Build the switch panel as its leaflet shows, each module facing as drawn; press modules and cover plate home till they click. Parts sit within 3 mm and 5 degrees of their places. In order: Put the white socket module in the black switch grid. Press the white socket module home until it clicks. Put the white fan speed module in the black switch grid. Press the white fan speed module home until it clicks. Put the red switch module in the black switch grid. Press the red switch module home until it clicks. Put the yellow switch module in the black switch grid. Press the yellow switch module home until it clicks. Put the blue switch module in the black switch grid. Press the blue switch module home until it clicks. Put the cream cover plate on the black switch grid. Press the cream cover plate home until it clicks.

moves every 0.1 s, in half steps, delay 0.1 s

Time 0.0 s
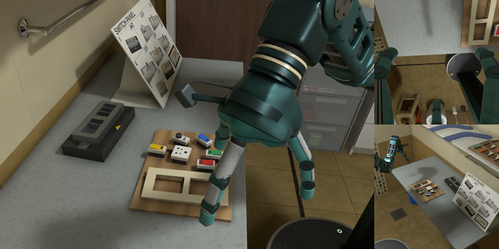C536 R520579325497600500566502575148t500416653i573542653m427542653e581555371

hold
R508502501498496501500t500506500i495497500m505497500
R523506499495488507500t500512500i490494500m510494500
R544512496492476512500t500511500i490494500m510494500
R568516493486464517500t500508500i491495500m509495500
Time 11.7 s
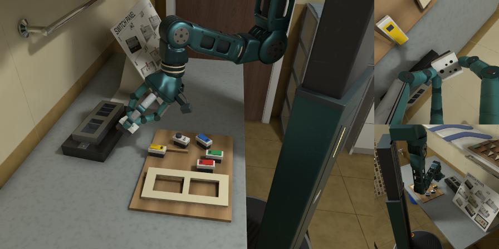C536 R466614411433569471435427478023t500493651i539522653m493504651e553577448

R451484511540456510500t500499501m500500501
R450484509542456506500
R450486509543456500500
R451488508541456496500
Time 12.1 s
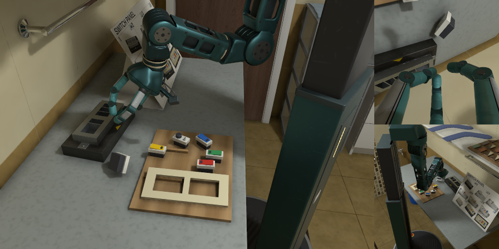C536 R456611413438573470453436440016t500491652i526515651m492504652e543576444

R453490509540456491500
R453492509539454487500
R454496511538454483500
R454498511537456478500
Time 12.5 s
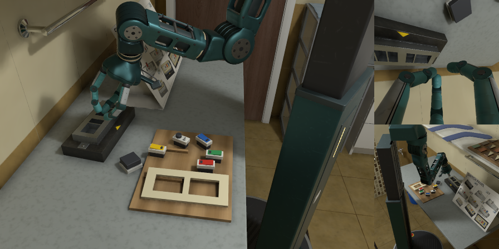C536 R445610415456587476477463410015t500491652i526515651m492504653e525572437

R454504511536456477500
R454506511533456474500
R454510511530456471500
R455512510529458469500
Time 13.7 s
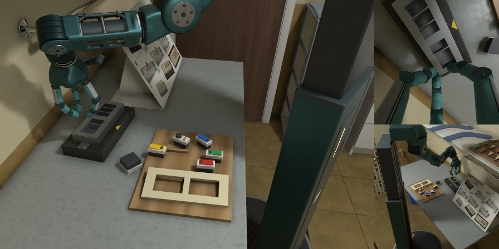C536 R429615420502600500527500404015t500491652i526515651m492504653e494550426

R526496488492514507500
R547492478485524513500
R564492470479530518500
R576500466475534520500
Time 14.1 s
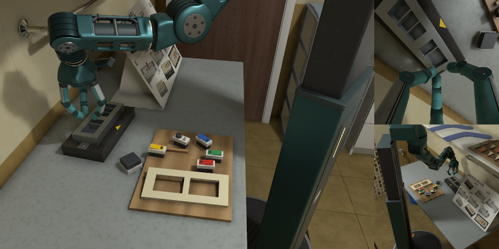C536 R435614417495600493516494401015t500491652i526515651m492504653e500556427

R579510466472536519500
R573526465469536519500
R566538469469536519500
R563544472468536518500
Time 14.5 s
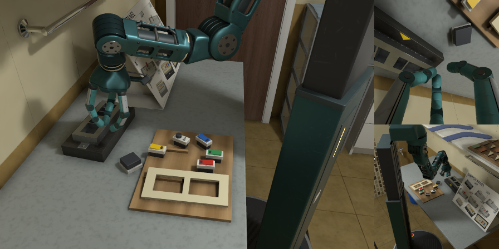C536 R452619408474593475490472404015t500491652i526515651m492504653e524571434

R557544474471532515500
R544536480478524511500
R528524486485516507500
R512512492490508504500
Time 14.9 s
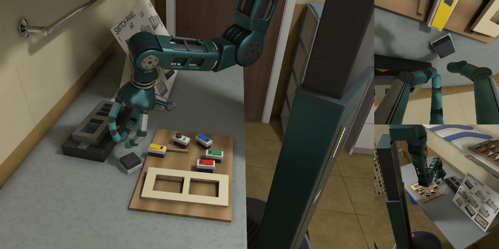C536 R461626404460586467477456413015t500491652i526515651m492504653e537575439

hold
hold
hold
Ri510506502
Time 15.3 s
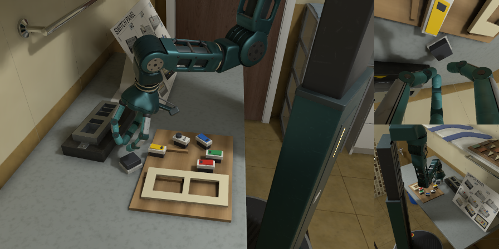C536 R461626403460585465476454415015t500491652i526515651m492504653e538575439

Ri522513502
Ri522512502
Ri516509500
hold
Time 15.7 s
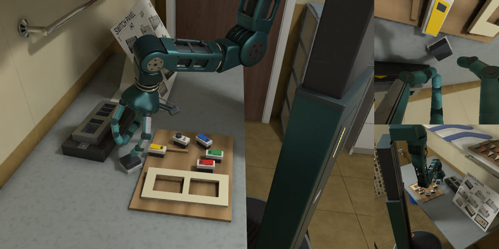C536 R461626403460585465476454415032t500491652i548528653m492504653e538575439

hold
hold
hold
hold
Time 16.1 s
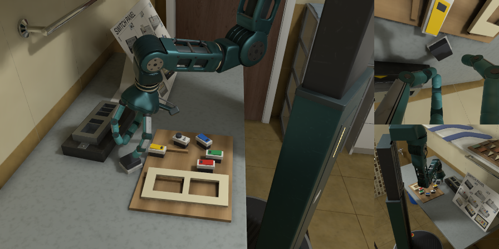C536 R461626403460585465476454415035t500491652i551530653m492504653e538575439

R502510499
R503522497
R503534497
R502540499501500502500
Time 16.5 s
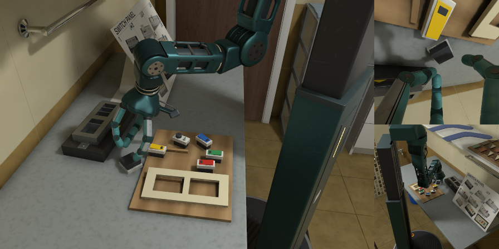C536 R461629403460585465476454415035t500491652i551530653m492504653e538575439

R503538500
R501530502
R500520500
R500512500
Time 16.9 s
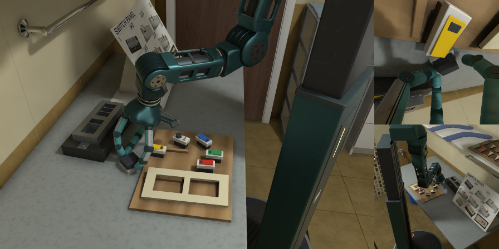C536 R462636403459585466476454414035t500491652i551530653m492504653e539575439

hold
hold
hold
Ri480489500
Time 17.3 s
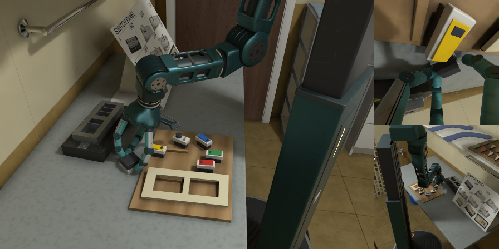C536 R462637403459585466476454414035t500491652i551530653m492504653e538575439

hold
hold
Ri484491497
Rt500501500i478488495
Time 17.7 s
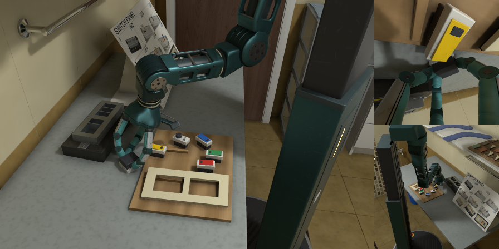C536 R462637403459585466476454414026t500491652i540523654m492505653e538575439

Rm502499499
Rt500502500m503498499
hold
Rt500503499m504497498
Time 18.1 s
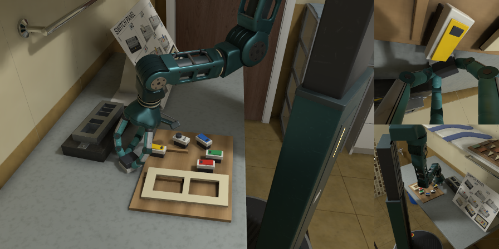C536 R462637403459585466476454414026t500491653i539523654m492505653e538575439

hold
hold
R498494501
R498482501
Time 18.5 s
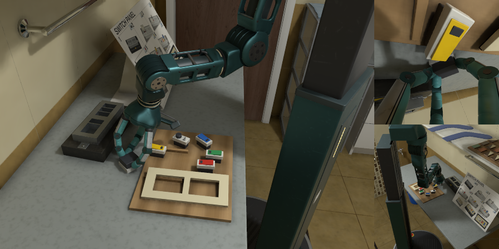C536 R462637403459585466476454414026t500491653i539523654m492505653e539575439

R497464500
R500452500502500499500
R500448497507494499500
R499450496514484501500
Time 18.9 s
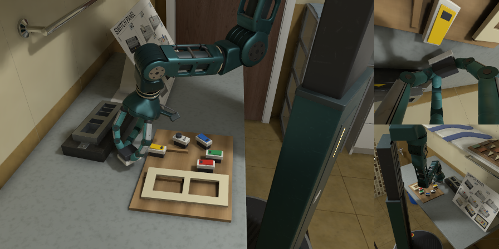C536 R462628403460586467477456413026t500491653i539523654m492505653e538575439

R498460491524470503500
R495470488534460502500
R495478486540454503500
R497482487541452504500
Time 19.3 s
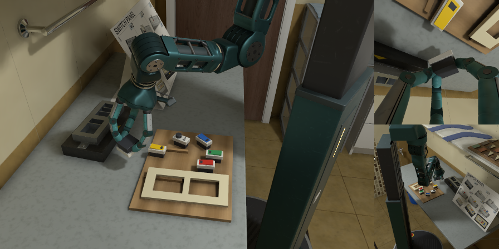C536 R461622402465590475498473404026t500491653i539523654m492505653e536574436

R499486487542452506500
R498488486542452506500
R498492486543454507500
R498494489543454507500
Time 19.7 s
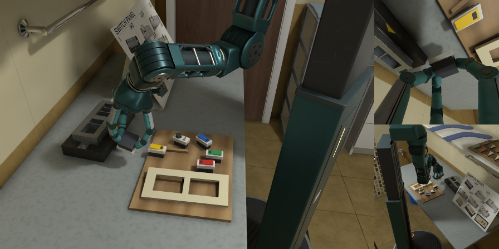C536 R461619399468594494536507407026t500491653i539523654m492505653e534573430

R498494489545456509500
R499494487545456509500
R499496487545458509500
R501498489546456507500
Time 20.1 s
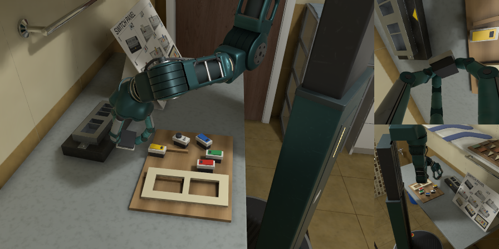C536 R460618397461591514561536430026t500491653i539523654m492505653e536573427

R501500489545456509500
R501502489545456509500
R501506489543456510500
R501512489543454510500
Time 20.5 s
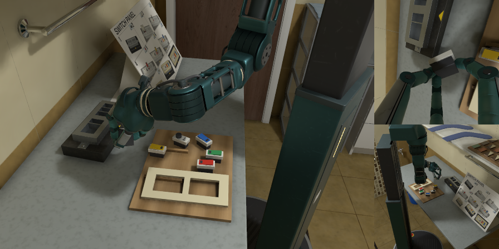C536 R460618395449582528575558467026t500491653i539523654m492505653e539573427

R502518490543454510500
R502524490540454510500
R502530490536458511500
R502538493529466509500
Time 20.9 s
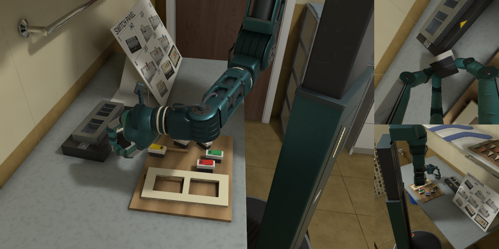C536 R460621393436570532575566506026t500491653i539523654m492505653e542574429

R500544494518478505500
R500548497508488503500
R499546498
R500542500
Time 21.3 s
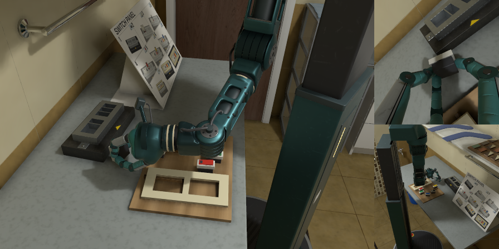C536 R460630392429563531570567524026t500491653i539523654m492505653e542574429

R501530502500500500500
R500520500
R500512500
R500506500
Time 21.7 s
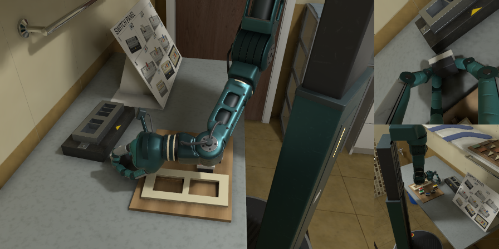C536 R460636392428563531570567524026t500491653i539523654m492505653e540573425

hold
hold
Rt500501499i504502500m501499499
Rt500501498i524514498m502499498
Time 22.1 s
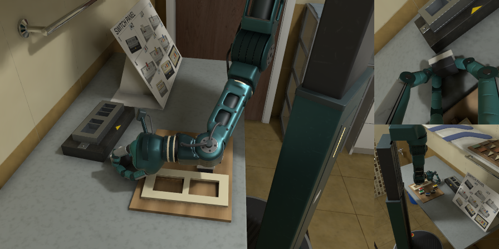C536 R460636392429563531570567524026t500491653i539523654m492505653e540573425

Rt500502498i524514498
Rt500501499i523513496
Rt500500501i503502499m501500500
Ri494496501
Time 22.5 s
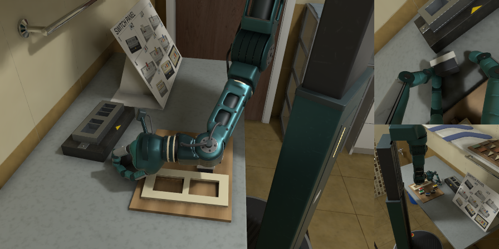C536 R460637392429563531570567524045t500492652i565537651m493504652e540573425

Ri491495501
Ri494496501
Ri497498500
hold
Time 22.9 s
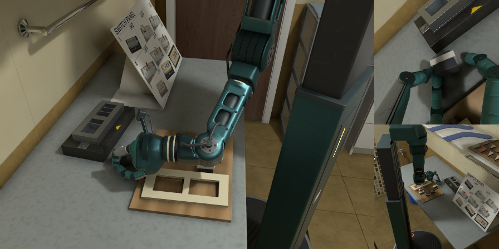C536 R460636392429563531570567524038t500491653i556532653m492504653e540573425

hold
R499500498500504500500
R498500494500508497500
R493500492496510490500
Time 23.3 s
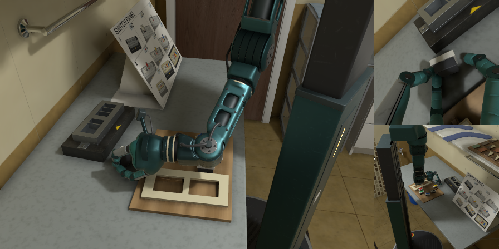C536 R459636392429563532570567523037t500491653i555532652m492504653e539572424

R492498494491510481500
R490498501484506469500
R491496505480502459500
R489494509475500453500
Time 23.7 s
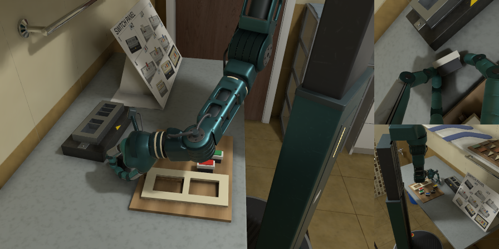C536 R458637391446579529584553513037t500491653i555532652m492504653e538573427

R490494506475500453500
R488498505475500453500
R487498503476500452500
R486498505475500450500
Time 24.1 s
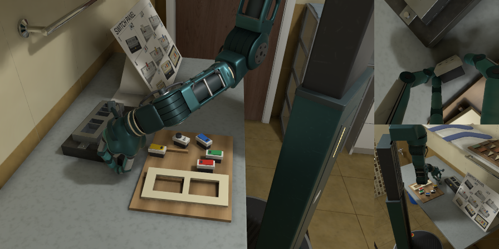C536 R456637392476596513597523506037t500491653i555532652m492504653e535573430

R487500506475500450500
R488500508474500451500
R490500506474500451500
R488500505475498453500
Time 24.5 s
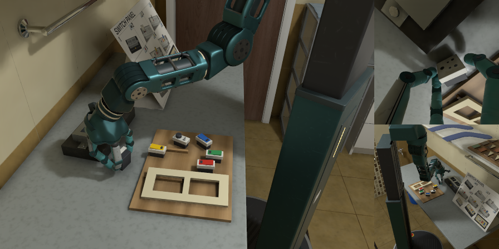C536 R455637393507600497600494504037t500491653i555532652m492504653e526571430

R488502505476498454500
R491502505481500463500
R494500502486502475500
hold
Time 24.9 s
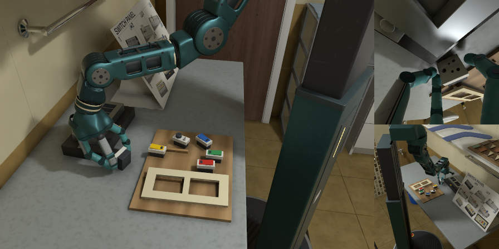C536 R453637394536591481593465508037t500491653i555532652m492504653e509562430

R500498500497500497500
hold
hold
R503500500
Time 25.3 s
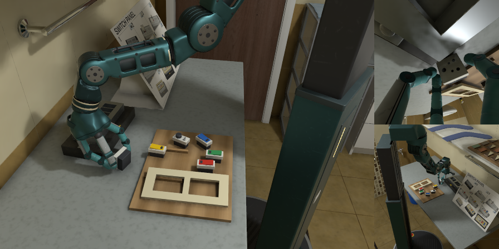C536 R453636394538591480593463509037t500491653i555532652m492504653e508562430

R506498500502500499500
R506498500
hold
hold
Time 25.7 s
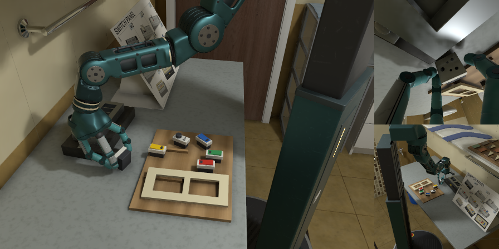C536 R454636394538590481592463508037t500491653i555532652m492504653e508562430

R500500500
Ri492495500
Ri483490500
hold
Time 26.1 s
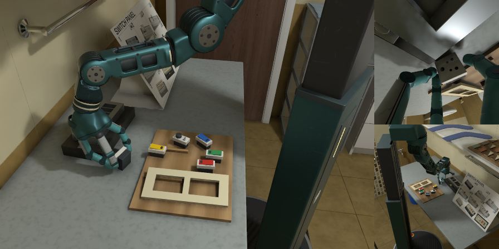C536 R454636394538590481592463508034t500491653i551529653m492504653e508562430

Ri487493500
Rt500501499i481489498
Rt500502498i480488497
Rt500503497m503499499
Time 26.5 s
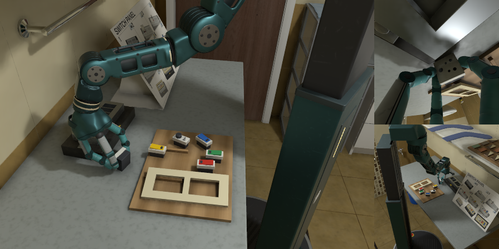C536 R454636394538591481592463508031t500490653i545526653m492505653e508562430

Rt500505497m504498498
Rt500506498
Rt500507498m505497497
hold
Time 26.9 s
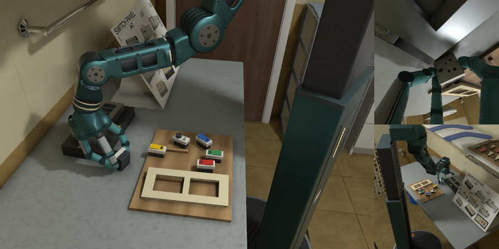C536 R454636394538590481592463508030t500491652i545526653m492505653e508562430

hold
R500496500500500503500
R500492500502500506500
R503488500507498515500
